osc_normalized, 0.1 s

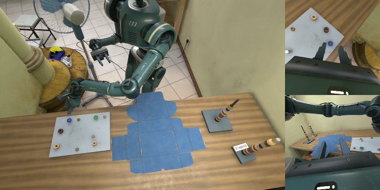R 301 -14 244, 12 99 0, 99 -12 1, 42. L 647 87 137, 60 -4 -80, -3 -100 3, 41. Base. Camera 558 696 967, -34 -42 -84, -79 61 1

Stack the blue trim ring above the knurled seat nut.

[0.000, 0.000, 0.000, 0.000, 0.000, 0.000, 0.23, 0.043, -0.002, -0.086, 0.000, -0.093, -0.027, 0.26, 0.000, 0.000, 0.000]
